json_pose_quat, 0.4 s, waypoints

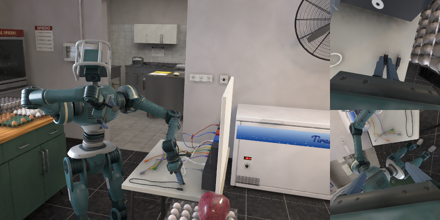R 419 -114 412, -49 61 -62, 35 -52 -78, 110. L 574 221 28, 27 21 -94, 59 -81 -1, 10. Base. Camera 1606 -738 771, -75 61 -24, 63 78 2
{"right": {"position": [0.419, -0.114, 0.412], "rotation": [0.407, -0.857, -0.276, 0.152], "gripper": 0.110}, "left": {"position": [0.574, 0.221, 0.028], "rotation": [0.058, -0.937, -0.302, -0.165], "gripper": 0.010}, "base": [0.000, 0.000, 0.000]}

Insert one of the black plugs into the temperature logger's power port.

{"right": {"position": [0.418, -0.115, 0.412], "rotation": [0.406, -0.857, -0.277, 0.151]}, "left": {"position": [0.590, 0.273, 0.068], "rotation": [0.057, -0.937, -0.300, -0.166], "gripper": 0.000}}
